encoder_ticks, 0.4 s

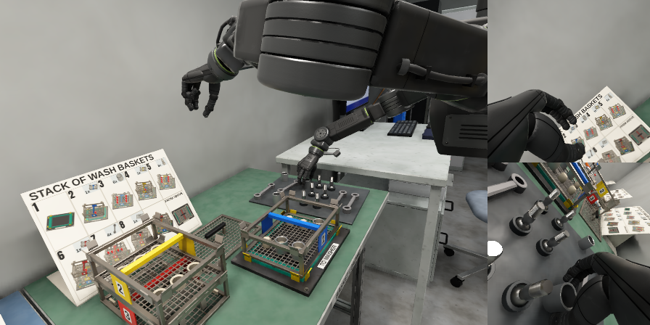R joints 57 47 -85 59 124 -44 -98, 562 -294 38, 20 -3 -98, 18 98 0, 45, tips 13 11 104, 20 68 106, 5 68 105, -9 34 56, -18 32 50. L joints 114 71 -102 120 53 -59 61, 560 279 429, 37 0 -93, -93 0 -37, 26, tips 13 -20 104, 20 -58 105, 6 -59 105, -9 -34 56, -18 -33 50. Torso joints 859. Base. Camera 97 729 502, 58 -75 -31, -80 -59 -8
2693,2586,1084,2719,3462,1542,929,45,13,11,104,20,68,106,5,68,105,-9,34,56,-18,32,50,3346,2855,884,3414,2653,1378,2740,26,13,-20,104,20,-58,105,6,-59,105,-9,-34,56,-18,-33,50,859,0,0,2048

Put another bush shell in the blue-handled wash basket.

2691,2584,1085,2717,3462,1545,927,36,13,16,104,20,63,106,5,63,105,-9,33,55,-18,32,50,3346,2855,884,3414,2652,1379,2740,26,13,-20,104,20,-58,105,5,-58,105,-9,-34,57,-18,-33,50,859,0,0,2048
